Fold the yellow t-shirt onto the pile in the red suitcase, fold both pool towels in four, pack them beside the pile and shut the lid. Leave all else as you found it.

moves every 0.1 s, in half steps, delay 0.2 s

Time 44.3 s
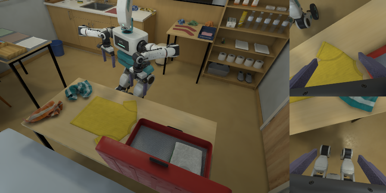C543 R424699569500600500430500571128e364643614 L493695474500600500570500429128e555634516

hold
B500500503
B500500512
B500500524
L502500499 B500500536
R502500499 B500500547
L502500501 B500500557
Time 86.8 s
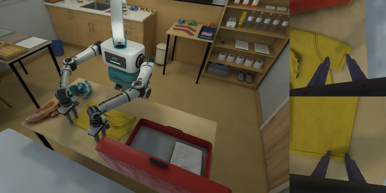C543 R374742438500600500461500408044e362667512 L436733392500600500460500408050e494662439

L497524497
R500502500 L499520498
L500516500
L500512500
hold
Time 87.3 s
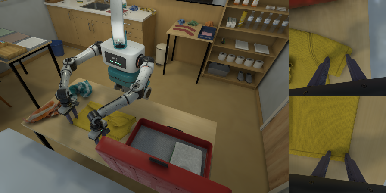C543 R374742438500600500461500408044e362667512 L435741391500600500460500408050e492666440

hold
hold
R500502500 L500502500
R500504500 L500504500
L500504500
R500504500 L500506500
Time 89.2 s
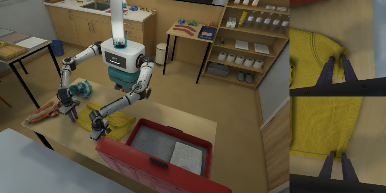C543 R374743440500600500461500408023e360668514 L436743393500600499460499409025e495667439

R503508510 L507512510
R502508508 L505512511502500499495
R502508506 L507512509502500499495
R501508504
hold
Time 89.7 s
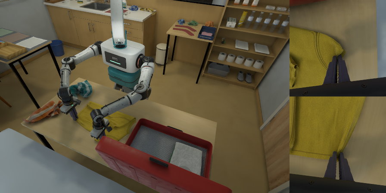C543 R375743442501600499461500408008e358668515 L437743395500600499460499409004e498667438

R501510504
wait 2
L503510503
R501508502 L503508503
L503506503
R501508502502502501500 L503504503
L503502503
R501506504 L503498503
R501504504 L503494503501498498500
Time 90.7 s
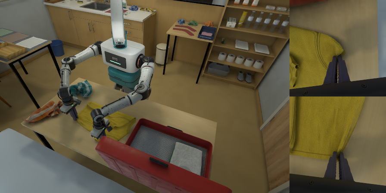C543 R375743442500600500460500408008e358668515 L437743396500600499460499409004e499667438

L501490502
R501502504 L501486504502500499500
R501498504500500500500 L502484506
R501496504496500501500 L505478509
R503492503494500502495 L506472513
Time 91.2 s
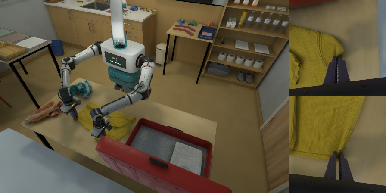C543 R376743443500600500460500408008e358667515 L438741397501600501460501408004e499666438

R504488505495500504500 L510466520
R502488508493500504500 L511462524
R503488510492500502500 L512460528
R503488510492500502500 L514464534498500501500e537474500
R505490509489500505500 L517468539494500502500
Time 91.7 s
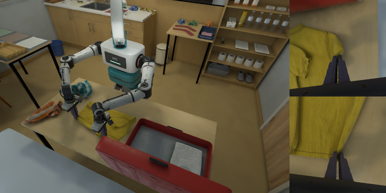C543 R376741444498600496460496409007e354666518 L439734401501600501460501408004e505662438

R505492511485500506500 L520470542491500505500
R506494513485500506500 L520472548489500505500
R506494515485500506500 L521478552489500505500
R506496515484500509500 L523488552489500505500
R506498515483500507500e481488522 L522498550487500506500
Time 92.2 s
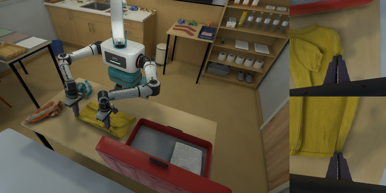C543 R377738447493599485460483410004e348664525 L444724411498600494460494408004e518656438

R506502513483500507500e483492521 L520508550487500506500e525500507
R506504513483500507500 L520518548489500505500e536502509
R505506511485500506500 L521524544489500505500
R505504511487500506500 L519526538489500505500
R505506509487500506500 L514524534490500503500
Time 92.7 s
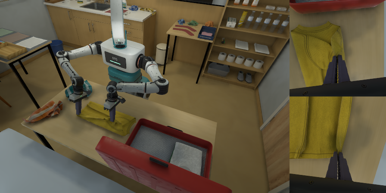C543 R379738451486594468462465414004e343662531 L450724426492598481461479410004e531656440

R502506508487500506500 L510520526492500502500
R502506508489500505500 L510520522493500504500
R504504505491500505500 L509520518493500504500
R501502504491500505500 L506518515494500502500
R501504504491500505500 L506518513496502501500
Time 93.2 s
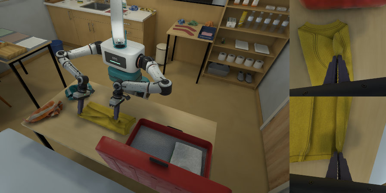C543 R380739453481588457465453419004e341664534 L454730435488595471462469413004e536659442

R501504504492500502500 L505516511496502501500
R501504502494500502500 L505514509494500502500
R501502502494500502500 L502512508494500502500
R501502502495500504500 L502512506497500503500
R501502502495500504500 L503512503497500503500
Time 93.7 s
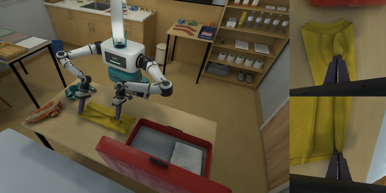C543 R381740454478584450466446423004e340666536 L456734438486593466463463415004e537661442

R502504501494500502500 L503510503
L501506504498500501500
hold
hold
hold
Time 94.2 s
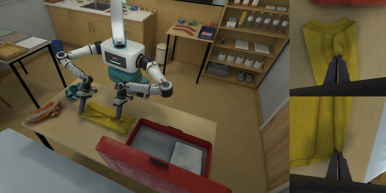C543 R381740455476581446467441426004e340668536 L456737439484592464463460416004e538663442

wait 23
R500500500502500499509
R500500500502500499510 L500500500500500500504
R500498500502500499505 L500500500502500499500
R501498502504500499507 L500500500502500499506
R501498502504500499500
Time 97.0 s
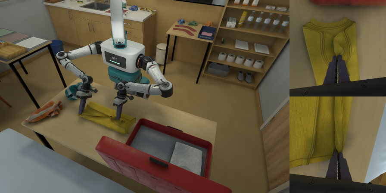C543 R381740455477582447467442425004e340667536 L456737439484592464463460416004e538663442

R501498502504500499503 L501500502502500499506
R500498500504500499500 L501500504
R501500502506500498500 L501500504501500498503
R501500504509500495500 L502500508505500496500
R502500508513500494504 L503500510509500495500
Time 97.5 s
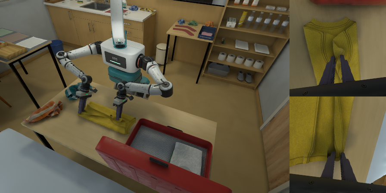C543 R381740455478584450466445423016e340666536 L456737440485592465463462415016e538663442

R503502512517500493500 L506504515513500494500
R507504517521500492500 L510506520515500494505
R507502519520500490500 L511504526517500493500
R510502520520500490500 L513504530517500493500
R510502522520500490500 L513502530517500493500
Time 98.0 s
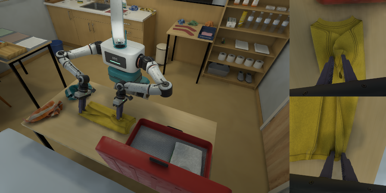C543 R382740458483592464463460416020e341665535 L458738444490596475461473412024e537663442

R511500524521500492500 L515502531519500493500e498492499
R511500524521500492500 L516502533519500493500
R511502524519500493503 L514502534517500493500
R508502523519500493500 L513502530516500491500
R508496521517500493507 L511498524514500492505
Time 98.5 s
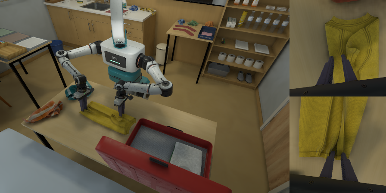C543 R385741465492598482461480410020e342663533 L462739453496600492460491409024e537661442

R507490517513500494500 L509490516
R504480515509500495505 L508480512502500499509
R501472512507500496500 L507472509
R501466510506500498503 L504464507500500500511
R500464508506500498500e501476502 L505462505e501492502
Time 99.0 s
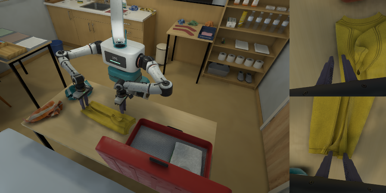C543 R387738470497600494460494409032e342662532 L464736458500600500460500408033e537661442

R500464508 L505462503e509480504
R498466507504500499500 L505466503
R498468507504500499505 L502466501500500500504
R499470504504500499500 L502470501
R499476504504500499500 L502474499
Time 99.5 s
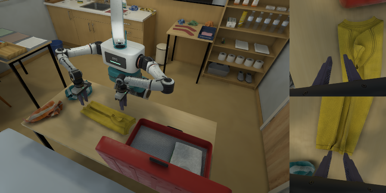C543 R387729472499600498460498408035e342658533 L466726459500600500460500408036e539656443

R501486502 L502486499
hold
R500500500 L500500500
hold
R501500502500502500500
R501500504499506498500 L495498497502504499500
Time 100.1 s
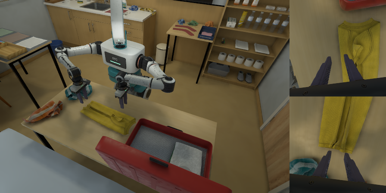C543 R387724473499600500460500408040e342655533 L466721459500600500460500408040e539654443

R504500505499508498500 L490494494502508499500
R504500507498510501500 L488492493500510500500
R504500507498512501500 L488492493500510500500
R504500507498512501500 L488494493500512500500
R507500509498512501503 L486494494502512499503
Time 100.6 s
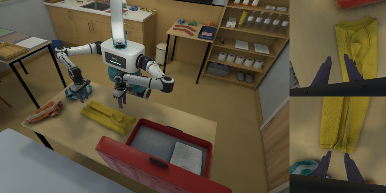C543 R388724474500600499454499411040e342655534 L464720458501600500454501411040e538654443

R507500509498514501500 L486494494502512499500
R507500509498516499500 L484492494501514502500
R507500510498516499500e496492507 L481492493501516502500
R506500513498516501500 L479492491502516499500
R506500513498518501500 L476494490502518499500
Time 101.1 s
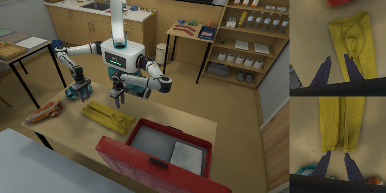C543 R389724476500600497442498418043e341655535 L460718456500600502444502417043e534653442

R508502512498522499500 L474494491502520499500
R510500512496524499500 L473494491501522502500
R510500512496524501503 L471494492501522502503
R510500512496524501500 L469494492502524499500
R508500512496526499504 L464496491502526499505
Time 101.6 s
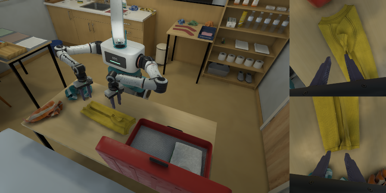C543 R391724480499600494427495432043e340654537 L453716454501600503429503430043e527653440

R508500512496528499500 L462496492502526501500
R509500510496530499500 L460498492502528501500
R509500510496532499500 L457500494502530501500
R508502508495532497500 L452502493502532501500
R508504508495532497500e501494502 L448504494502534501500e452496499
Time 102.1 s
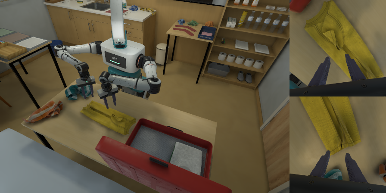C543 R394724483497599490412492454047e339654538 L443715452502600505414505450048e517653438

R510506507495532497500 L445508495503534503500
R512508507495534495500 L440510494503534503500
R512510507495534495500 L436516495505536503500
R510512506493534496500 L435518498505536503500
R510514506493534498500 L435520500503536503500
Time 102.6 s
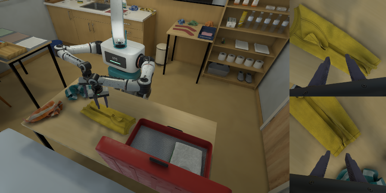C543 R396725485496599487402493481047e339654538 L429717450503600508403505477048e502654438

R509516504495534497500 L436520502503536503500
R509516502495534495500 L438522503503536503500
R507516502493534496500 L443522504503534503500
R505514503493532498500 L446522507503534503500
R504514501495530497500 L453522509503532503500
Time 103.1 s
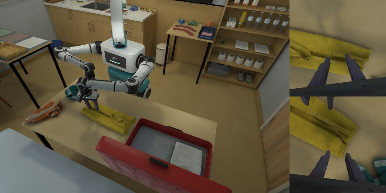C543 R399729486494598482402497517047e339656537 L410723450505599512401503515048e484658442

R502512499495528495500 L460520511503530503500
R502512499497520497500e501502498 L466518512501520504500e468504518
R502512499498512499500 L468518513501510502500e471504516
R501510498 L472516510501506502500e476508517
R502510499500502500500 L474518511e475506515
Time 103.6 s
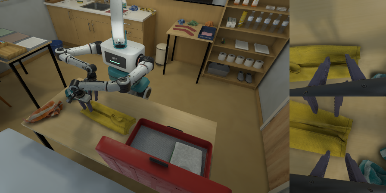C543 R400733486491598480409500541047e340659536 L399728453506599513408500540048e470662449

R502510499 L478518510e477506515
R500510500500502500500 L479514508498502501500
R499508498 L481514507
R499508498499502498500 L484516509501502502500
R500508500 L486516508
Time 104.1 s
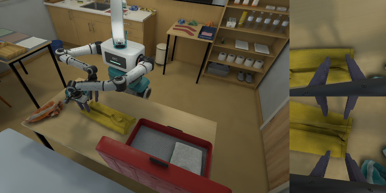C543 R400736486491597480410501543047e341660535 L392733456506599513409500542048e463663453

R500508500500502500500 L488512508
R500506500 L490512507500502500500
R499506498 L489512505
R499506498 L489510505
R499506498500502500500 L491510505
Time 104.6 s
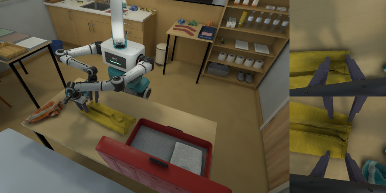C543 R400737486491597479410501544047e341661535 L389736458506599513410499543048e460666456

R499506498 L493510506500502500500
L493508506
R500502500
L498502501
hold
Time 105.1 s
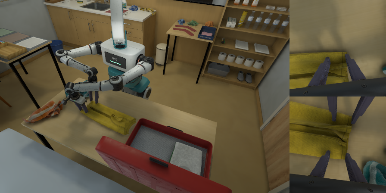C543 R400739485491597480411501545047e341662534 L386739460506599513410499545048e457667459

hold
R500502500 L502502499
R501506498 L502506499
R501510496 L502510501498500501500
R501510496499500498500 L505512503
R503508497 L504510501
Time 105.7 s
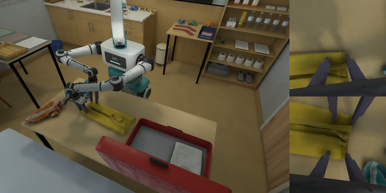C543 R400740485491597480411501545047e341663534 L386740460506599513410499545048e457668459

R501508498 L502506501
hold
hold
L500502500
hold
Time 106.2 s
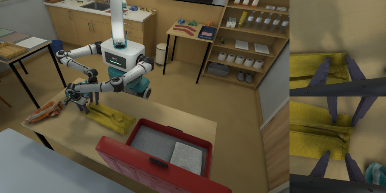C543 R400742484492597479411502545047e341664534 L387742460506599512410500545048e458669458

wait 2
R500502500
R500504500 L500504500
L500506500
R500504500 L501506502
R499504498 L501506502
R499506498
L500508500
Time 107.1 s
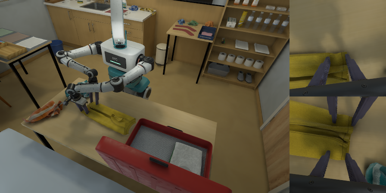C543 R400742484492597479411502545048e341664534 L387742460506599512410500545048e458669458

hold
R502506499500500500494 L502508501501500502494
R503506497 L506508498
R507506496500500500490 L508508498502500499490
R507506496500500500493 L509508495502500499490
R507506496499500498490 L507508496502500499490
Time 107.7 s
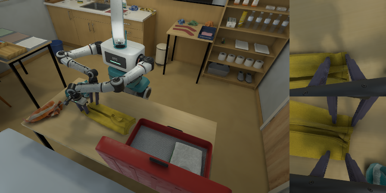C543 R401742484491597479411501545042e342664533 L388742460505599512411499545047e459669457

R509506495 L509508495
R509506495499500498493 L507508496500500500493
R509506495 L509508495
R507506496502500499493 L507508496500500500493
R509506495 L509508495
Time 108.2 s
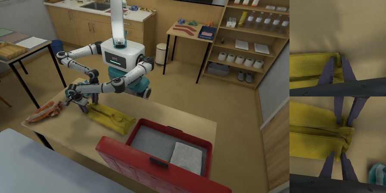C543 R403742483491597479411502545021e343665531 L390742459506599512411500545021e460669456

R509506495500500500494 L509508495502498499495
R509506495 L509508493
L507508496500500500495
R504506499 L507508496500500500495
hold
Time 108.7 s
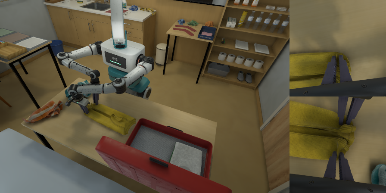C543 R405742482491597479411501545009e344665529 L391742458505599513410499544010e462669455

hold
L501510498
L501510498500500500490
R502508499
hold
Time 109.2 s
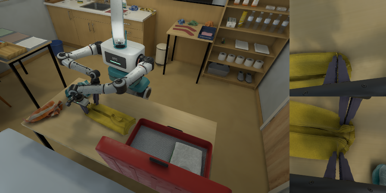C543 R405742482491597479411501545009e345665529 L392742458505599513410499545004e463669454

L501508498
R500506500
hold
hold
hold
R500508500
hold
L501510498
hold
R500506500
L501508498
R500508500
hold
hold
hold
R500506500 L501510498
hold
hold
R500508500 L501508498
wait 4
L501510498
R500506500
hold
L501508498
R500508500
hold
hold
hold
L501510498
R500506500
hold
R500508500 L501508498
hold
hold
hold
L501510498
R500506500
hold
R500508500 L501508498
hold
hold
hold
L501510498
hold
hold
R502506499 L503508497
R502504501
R502502501 L503506497
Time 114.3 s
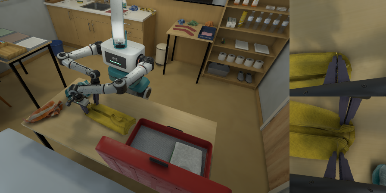C543 R405742482491597479411501545009e345665529 L392742458505599513411499545004e463670454

R502500501 L503504497499500498500
R504498501502498499495 L503500495
R504496499 L505498495
R504494499 L505496495
R506492498 L505492495
